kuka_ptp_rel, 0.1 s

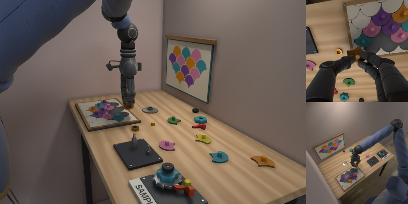R joints 135 24 -117 120 -65 32 110, 616 -45 93, 1 -1 -100, 28 96 -1, 6, tips 0 -14 176, 15 15 178, -15 13 177. Torso joints 412. Base. Camera 224 -878 395, 49 81 -32, 86 -51 2

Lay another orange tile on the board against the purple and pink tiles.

PTP_REL {A1 -0.41, A2 -2.24, A3 0.78, A4 -0.56, A5 0.89, A6 -0.10, A7 -2.49}
GRIP(2.5)
